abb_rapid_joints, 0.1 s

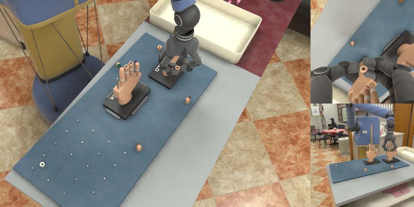R joints 123 4 -119 92 -62 31 -56, 758 136 169, 2 1 -100, -58 -82 -1, 5, tips 0 -16 158, 15 10 160, -15 14 160. Torso joints 612. Camera 1225 -416 1101, -37 36 -85, 63 78 6
MoveAbsJ [123.4,3.6,-118.5,92.4,-62.0,31.0,-56.2], vmax, fine, tool0;
g_MoveTo 5.4;
Set_thumb [0.0,-15.9,158.2];
Set_index [15.2,10.3,159.6];
Set_middle [-15.2,13.6,160.4];
Set_torso [612.4];

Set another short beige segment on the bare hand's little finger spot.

MoveAbsJ [125.8,7.8,-118.6,96.3,-62.7,32.1,-55.7], vmax, fine, tool0;
g_MoveTo 0.0;
Set_thumb [0.0,-14.0,157.1];
Set_index [15.2,8.7,158.8];
Set_middle [-15.2,9.7,158.5];
Set_torso [613.5];
